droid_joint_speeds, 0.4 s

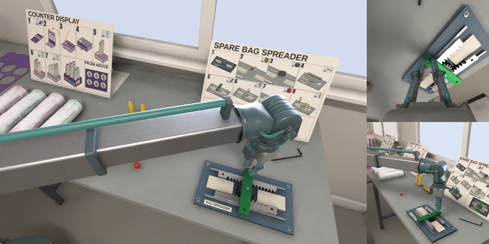R joints 60 91 253 253 0 -91 168, 534 -835 64, 0 0 -100, -75 -67 0, 17. Torso joints 591. Base. Camera 178 -721 617, 64 18 -75, 29 -96 2

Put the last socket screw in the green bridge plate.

[-0.09, 0.05, -0.033, -0.033, 0.00, -0.04, -1.53, 0.83, 0.000, 0.000, 0.000, 0.000]
